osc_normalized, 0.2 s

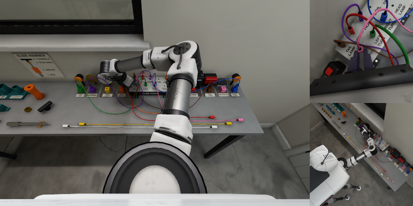R 794 126 878, 41 -41 -82, -71 -71 0, 13. Base. Head 0 55. Camera 242 0 1449, 57 0 -82, 0 -100 0

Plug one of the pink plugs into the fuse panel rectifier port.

[0.001, 0.006, -0.021, 0.000, 0.000, 0.000, 1.00, 0.000, 0.000, 0.000, 0.000, 0.000]
